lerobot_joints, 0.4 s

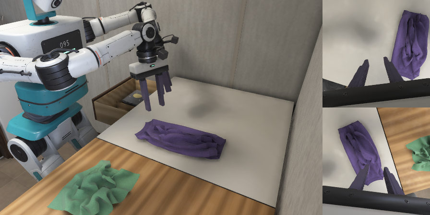R joints 96 7 -82 75 -96 99 101, 523 -2 975, 16 -4 -99, -56 -83 -5, 48. L joints 108 46 -102 110 -94 83 82, 495 211 951, 28 7 -96, 31 -95 2, 48. Torso joints 321. Base. Camera 841 -700 1417, -33 79 -51, 92 38 -1
{"right_j1.pos": 95.5, "right_j2.pos": 6.9, "right_j3.pos": -81.8, "right_j4.pos": 75.2, "right_j5.pos": -96.3, "right_j6.pos": 98.9, "right_j7.pos": 101.5, "right_grip.pos": 37, "left_j1.pos": 108.1, "left_j2.pos": 46.0, "left_j3.pos": -102.3, "left_j4.pos": 110.5, "left_j5.pos": -94.2, "left_j6.pos": 82.9, "left_j7.pos": 82.4, "left_grip.pos": 38, "t1.pos": 320.6, "forward.pos": 0.0, "left.pos": 0.0, "turn_left.pos": 0.0}

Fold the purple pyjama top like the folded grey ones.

{"right_j1.pos": 93.1, "right_j2.pos": 8.0, "right_j3.pos": -81.6, "right_j4.pos": 79.2, "right_j5.pos": -93.7, "right_j6.pos": 101.4, "right_j7.pos": 120.0, "right_grip.pos": 40, "left_j1.pos": 106.5, "left_j2.pos": 37.8, "left_j3.pos": -101.3, "left_j4.pos": 105.4, "left_j5.pos": -88.3, "left_j6.pos": 87.5, "left_j7.pos": 101.4, "left_grip.pos": 38, "t1.pos": 320.5, "forward.pos": -0.2, "left.pos": 0.0, "turn_left.pos": 0.0}
